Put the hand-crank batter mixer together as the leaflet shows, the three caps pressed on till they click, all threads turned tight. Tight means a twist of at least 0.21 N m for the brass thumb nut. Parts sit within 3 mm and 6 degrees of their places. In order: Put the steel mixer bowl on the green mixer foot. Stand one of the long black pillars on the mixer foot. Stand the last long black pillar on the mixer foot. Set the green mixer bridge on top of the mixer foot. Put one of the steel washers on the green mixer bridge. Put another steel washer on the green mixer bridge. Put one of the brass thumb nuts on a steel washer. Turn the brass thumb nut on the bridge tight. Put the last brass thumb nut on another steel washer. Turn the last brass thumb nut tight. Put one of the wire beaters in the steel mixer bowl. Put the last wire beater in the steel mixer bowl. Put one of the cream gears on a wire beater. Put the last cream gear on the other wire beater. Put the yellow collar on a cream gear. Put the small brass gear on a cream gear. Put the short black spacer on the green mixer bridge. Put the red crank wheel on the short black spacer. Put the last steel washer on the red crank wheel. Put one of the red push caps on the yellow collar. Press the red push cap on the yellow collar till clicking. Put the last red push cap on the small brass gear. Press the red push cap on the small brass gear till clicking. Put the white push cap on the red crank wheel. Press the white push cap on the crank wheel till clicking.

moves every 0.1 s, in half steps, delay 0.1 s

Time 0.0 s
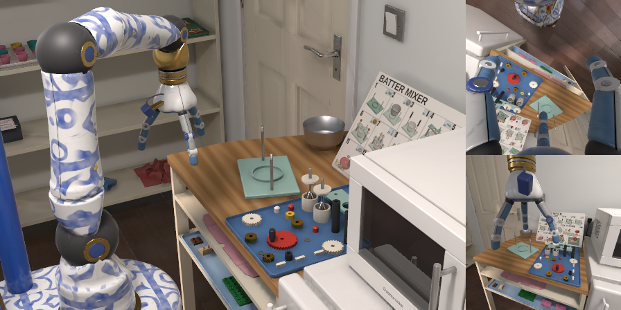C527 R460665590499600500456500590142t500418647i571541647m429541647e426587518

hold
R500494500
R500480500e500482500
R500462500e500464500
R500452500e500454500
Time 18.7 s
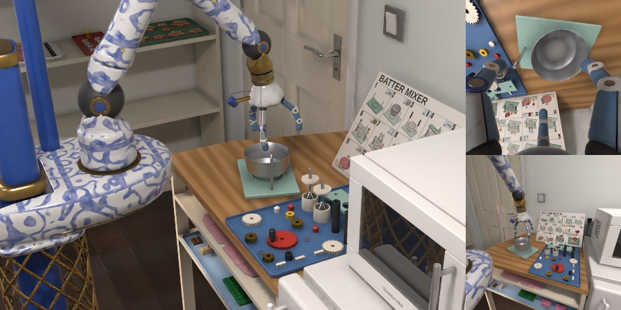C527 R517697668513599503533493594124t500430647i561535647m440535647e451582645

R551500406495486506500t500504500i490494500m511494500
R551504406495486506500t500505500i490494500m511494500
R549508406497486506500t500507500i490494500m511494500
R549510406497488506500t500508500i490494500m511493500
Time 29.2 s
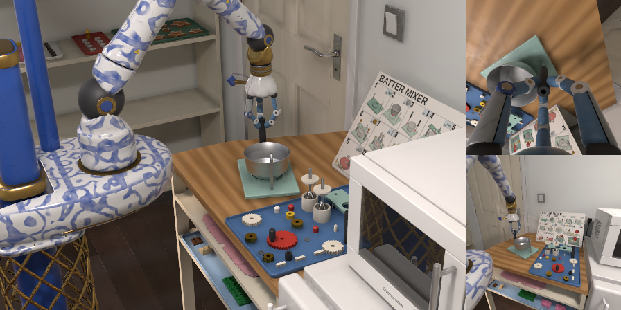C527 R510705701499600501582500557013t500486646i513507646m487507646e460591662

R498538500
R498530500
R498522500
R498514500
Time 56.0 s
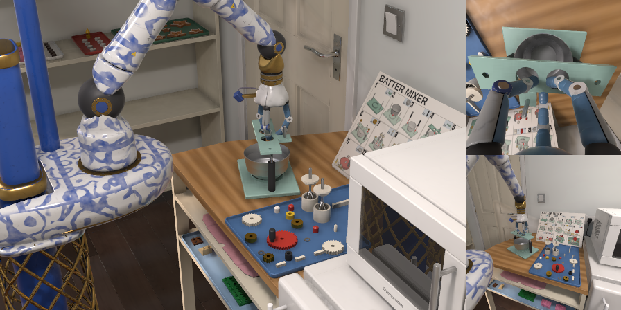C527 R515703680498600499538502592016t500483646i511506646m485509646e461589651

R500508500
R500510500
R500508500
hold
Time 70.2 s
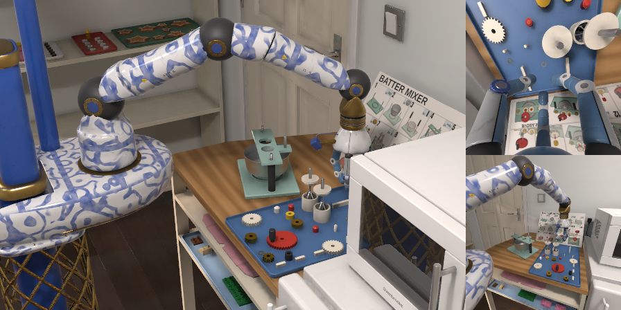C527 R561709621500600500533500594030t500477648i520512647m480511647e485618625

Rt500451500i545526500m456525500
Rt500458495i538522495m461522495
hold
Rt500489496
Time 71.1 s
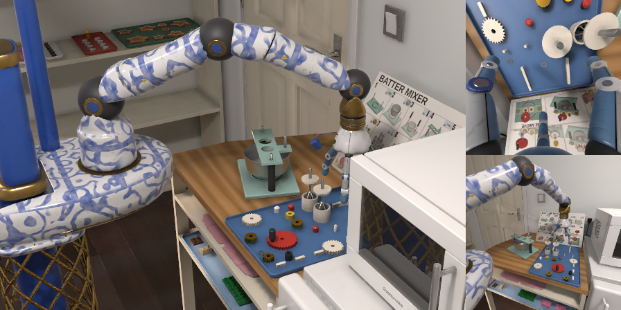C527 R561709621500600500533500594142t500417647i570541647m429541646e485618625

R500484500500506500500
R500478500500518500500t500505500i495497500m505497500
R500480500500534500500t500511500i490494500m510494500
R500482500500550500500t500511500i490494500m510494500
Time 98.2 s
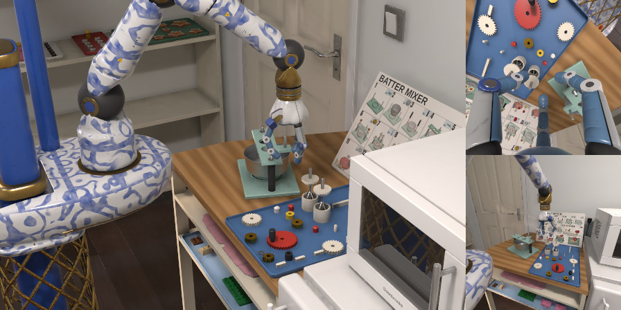C527 R525694629500600500450500587045t500467647i525515647m474515647e456586625

R515560425500470500500t500502500i499500500m501499500
R509582449498476500500t500501500i499500500m501499500
R504592476498486500500t500505499i497498499m504498499
R501588494t500503500i502501500m498501500
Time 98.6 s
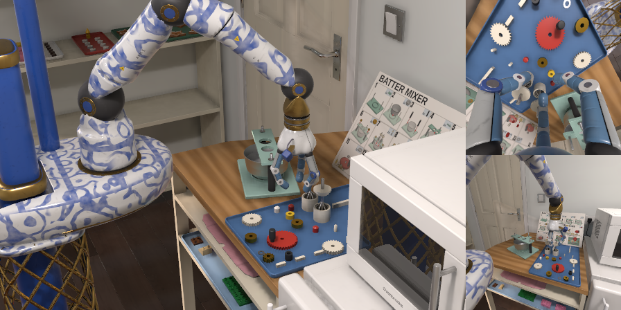C527 R528707614499600500434499575040t500468646i523513646m477513646e463594615

R500574502t500502500i498499500m501499500
R500558502t500504499i495497498m504498498
R500538502t500501501i502501501m498501501
R500524500m497502501
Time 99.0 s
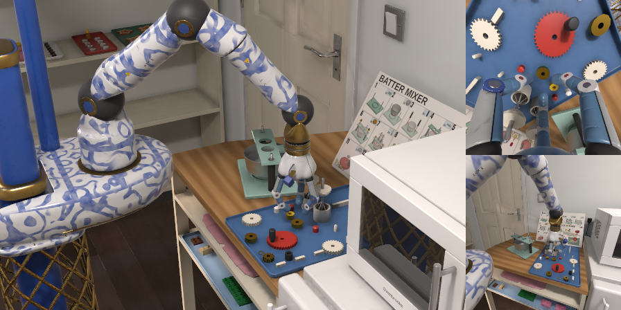C527 R528722614499600500433500575032t500473646i520511645m480511645e470601613

Rt500499501
hold
hold
R500500502
hold
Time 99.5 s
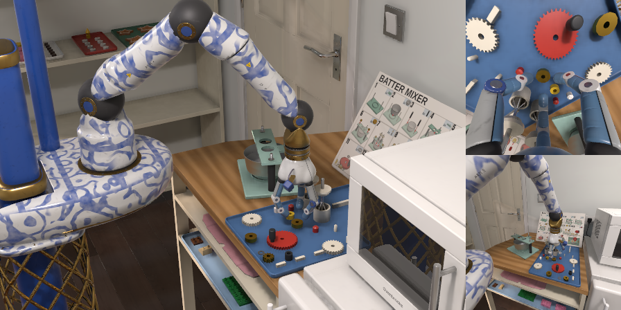C527 R528724614500600500434500575039t500472647i524514647m476514647e471603613

hold
hold
R498508498
R498516498
R500524498
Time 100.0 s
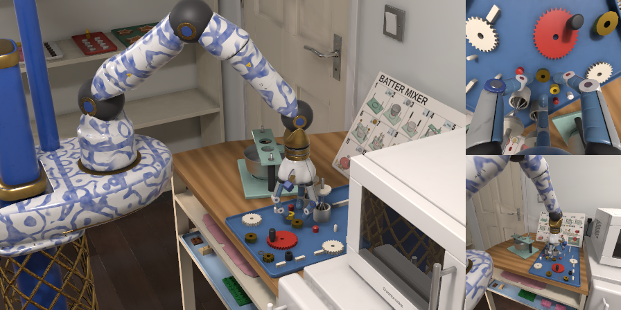C527 R528725614500600500434500575039t500472647i524514647m476514647e472603613

R500526498
R500526498
R500520500
R500516500
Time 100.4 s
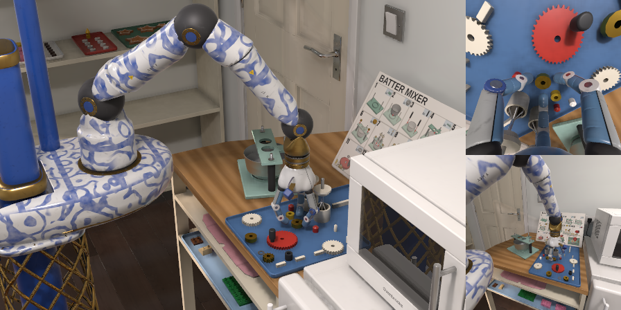C527 R528730614500600500433500575039t500472647i524514647m476514647e474606612

R500510500
hold
hold
Rt500503500i498499500m503499500
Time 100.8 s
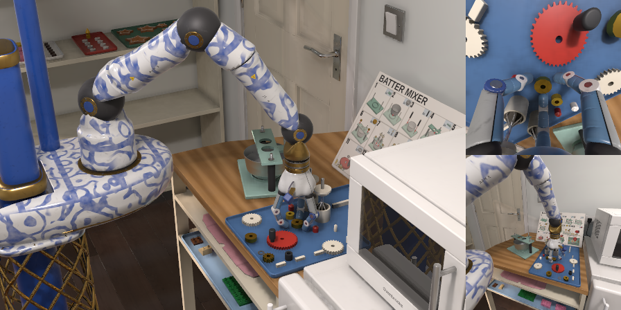C527 R528732614500600500434500575039t500472647i524514647m476514647e475608612

R500500500t500505500i496497500m505497500
Rt500505500i496497500
Rt500505500i496497500m505497500
Rt500505500i495498500m505497500
Rt500505500i495498500m505497500
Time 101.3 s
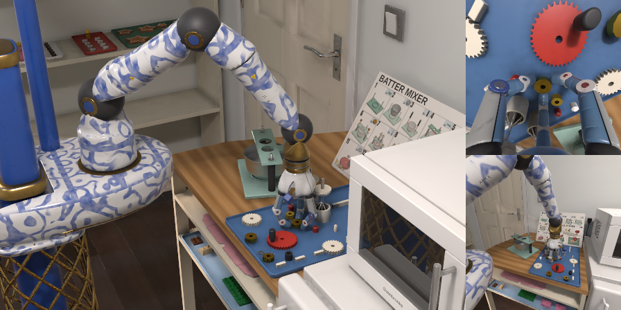C527 R528732614500600500434500575029t500478647i520511647m481511647e475608612

Rt500500499i495498500m500500499
Rt500505497i494496497m507496496
Rt500510495i488493493m513492493
hold
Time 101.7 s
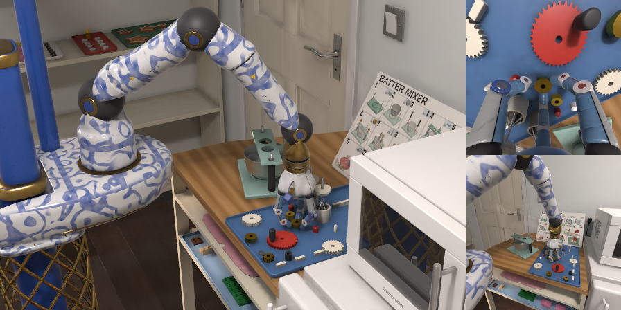C527 R528732614500600500434500575025t500479647i517510647m482510647e475608612

hold
Ri490494495
hold
hold
R500486500
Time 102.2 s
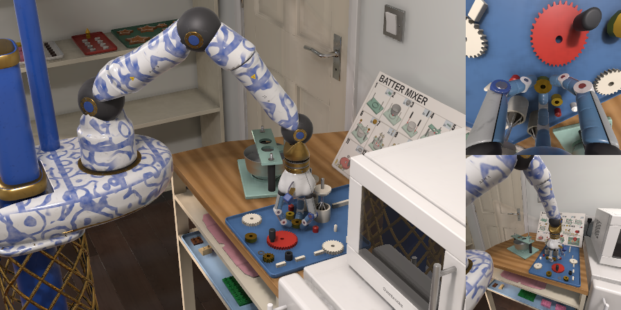C527 R528732614500600500434500575023t500480646i517510646m483510646e475608612

R500472500
R498454502500498500500
R495440510500492500500
R491428529500484500500
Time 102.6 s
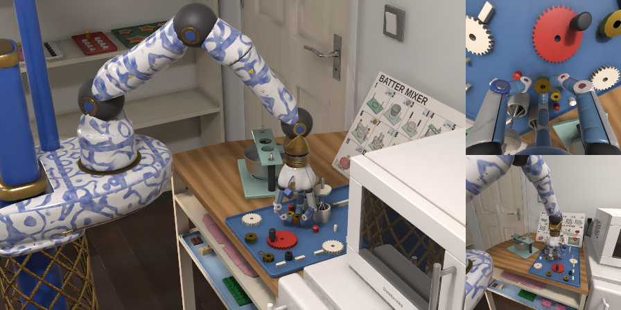C527 R528727614500600500433500574023t500480646i517510646m483510646e473605613

R483426551500476500500
R477430568502470502500t500511496i489492494m513492494
R474438578502466502500t500513495i487491493m515491492
R474448582500462502500t500514494i486490492m516490491
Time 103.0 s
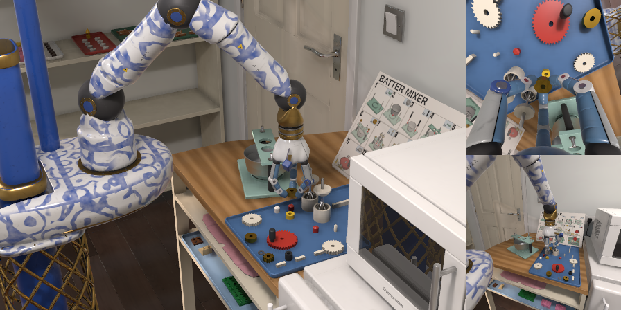C527 R524712623500600500422501563023t500480646i517510646m483510646e464595617

R474454584500462500500
R474456586502462502500
R472456588502464502500i485491492
R474458584500468500500
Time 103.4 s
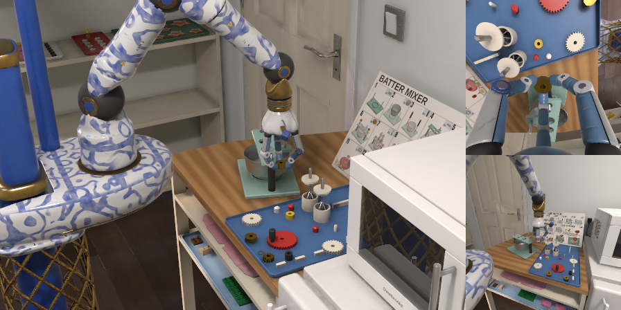C527 R519702641500600500408500540023t500480646i517509646m483510646e458588624

R474466578500474500500
R480484562502482502500t500512495i488492493m513491493
R486504545502488502500t500510496i490493495m511493495
R492514525
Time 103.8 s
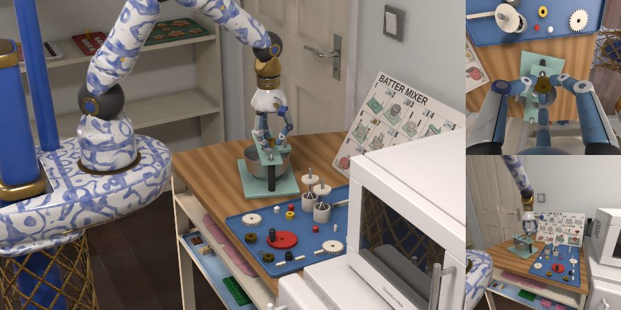C527 R513695656500600499402501521023t500480646i517509646m483509646e454584629

R497516510
R500510500
hold
hold
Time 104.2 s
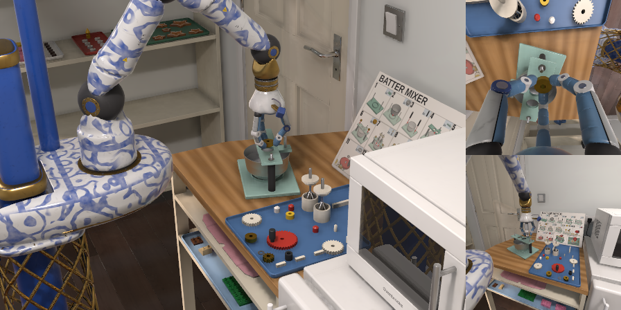C527 R512698660500600500402500519023t500480646i517509646m483510647e456585630

hold
hold
R503504494500498500500
R507510491
R507512489
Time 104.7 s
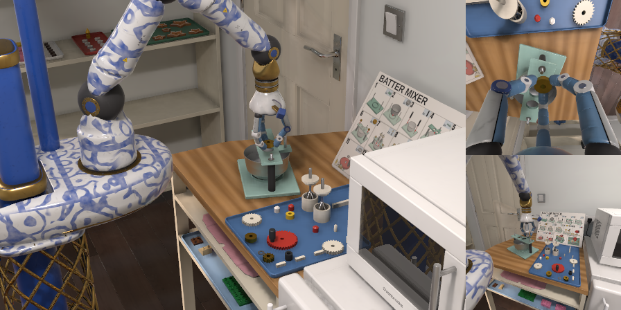C527 R513699659500600500402500518023t500480646i517509646m483510647e456585630

R507512491
R503508492
R502506496
R500504498
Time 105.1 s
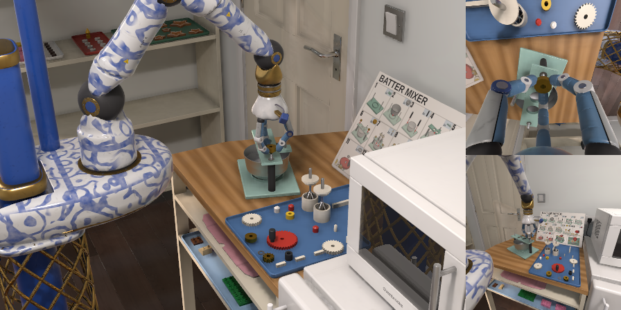C527 R514701657500600500402500518023t500480646i517509646m483510647e458587629

R500504500
R500504500
R500506500
R500508500
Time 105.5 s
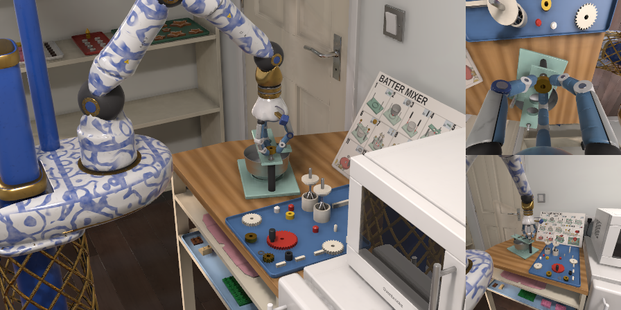C527 R514702657500600500402500518023t500480646i517509646m483510647e458587629

R500506500
R500504500
hold
hold
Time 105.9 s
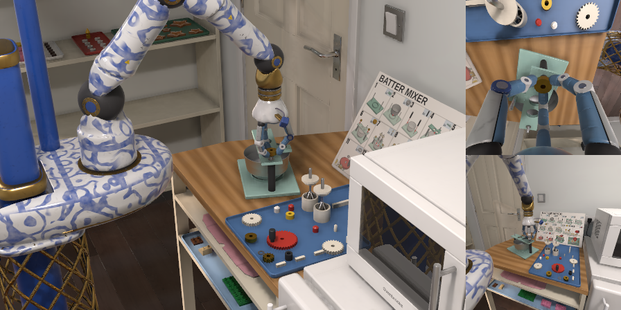C527 R514704657500600500402500518023t500480646i517509646m483510647e459588629

hold
R500504500
R500508500i491492495m511492495
R500510500
R500508500
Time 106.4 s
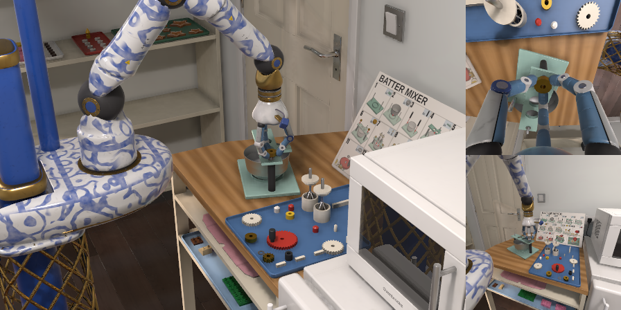C527 R514705657500600500402500518023t500480647i517509646m483510647e460588629

hold
R500504500t500512495i488492494m512491494
Rt500513494i487491492m513490492
Rt500514494i485490492m515489492
R500504500500504500500
R500504500500522500500
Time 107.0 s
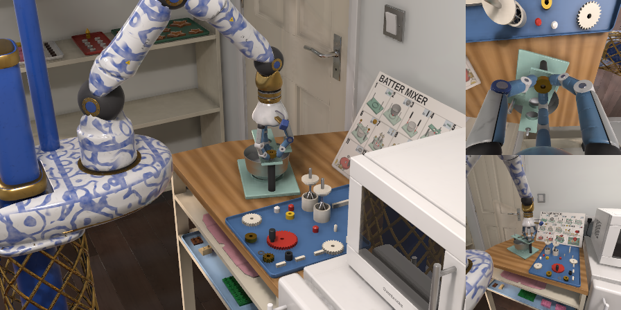C527 R514705657500600500402500519023t500480646i517509646m484509646e460588629

R500504500500546500500
R500504500500574500500
R500504500500598500500
R502504500500610500500
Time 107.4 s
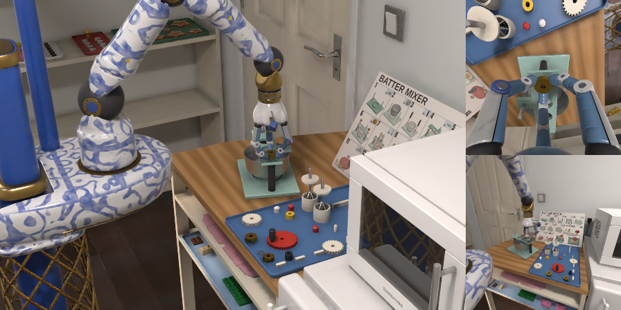C527 R514705657500600500416500555023t500480646i518508646m484509646e460588631

R502504498500612500500
R500502498500610500500
R500502498500610500500
R500504498500612500500
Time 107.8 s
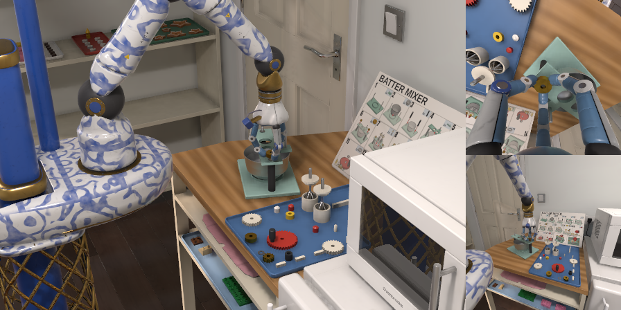C527 R514705657500600500480500598023t500480646i518509646m484509647e459587638

R500504498500612500500
R500502496500612500500
R500502496500610498500
R498502496500610498500
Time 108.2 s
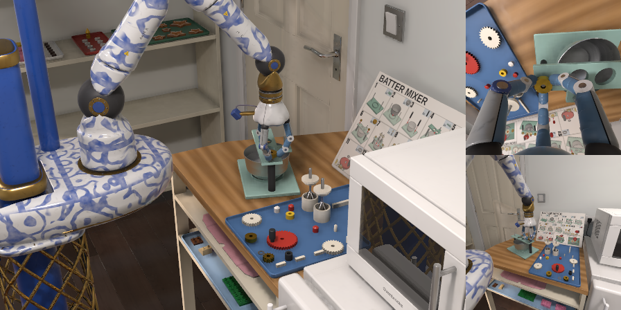C527 R515705657500600500556500583023t500480646i518509646m484509647e458586643

R498502496500612500500i484491492m513488492
R498502496500612500500
R498502498500612498500
R498502498500612498500
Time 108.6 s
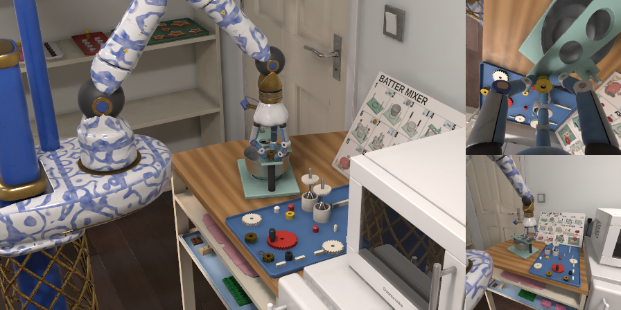C527 R515705657500600500598500519023t500480646i518509646m484509647e457586649

R498502496500610500500
R498502496500610500500
R498502498500612498500
R496502498500612498500i483492492m513489492
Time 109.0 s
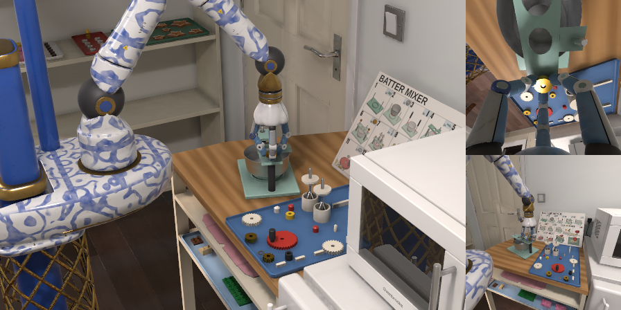C527 R514705656500600500582500443023t500480647i518508646m484509647e456586654

R496502498500612500500
R498502498500612500500
R498502498498610500500
R498502498498610498500
